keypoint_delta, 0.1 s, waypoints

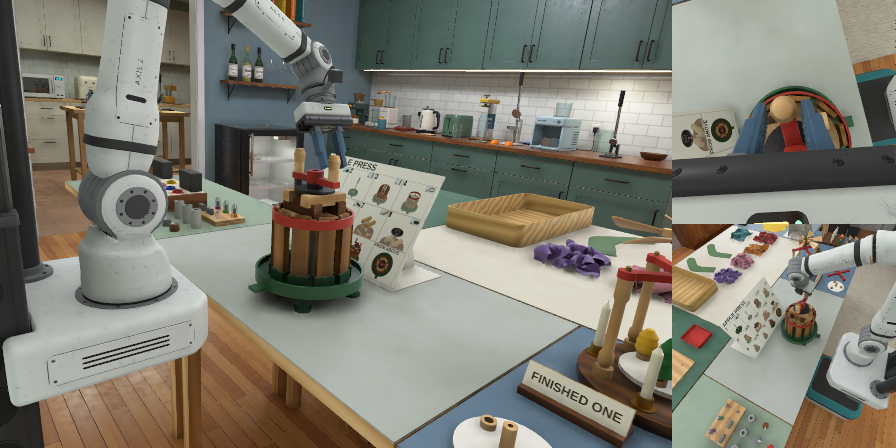R 2 126 932, 26 87 -42, -85 1 -52, 33. Base. Camera 428, 2 26 96, 100 -7 0

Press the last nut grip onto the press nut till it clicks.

R499497501502498498502499498 B500500500
